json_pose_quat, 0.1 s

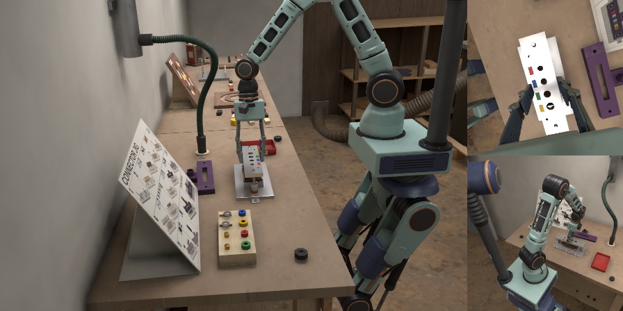R 444 -25 959, 0 18 -98, 100 0 0, 55. Base. Camera 515 1208 1503, -1 -92 -40, -100 3 -5
{"arm": {"position": [0.444, -0.025, 0.959], "rotation": [0.064, -0.703, -0.705, -0.063], "gripper": 0.055}, "base": [0.000, 0.000, 0.000]}

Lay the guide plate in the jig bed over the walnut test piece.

{"arm": {"position": [0.444, -0.025, 0.954], "rotation": [0.063, -0.703, -0.705, -0.064], "gripper": 0.046}}
